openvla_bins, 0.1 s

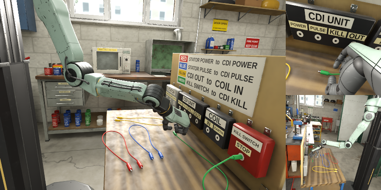R 153 170 763, -5 76 64, 100 4 3, 13, tips 22 33 129, 24 79 131, 8 53 89, -13 48 80. Base. Camera 395, 4 -97 -26

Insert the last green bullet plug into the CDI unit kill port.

131 133 136 128 131 128 31 128 128 128 128 128 128 128 128 128 128 128 128 128 128 128
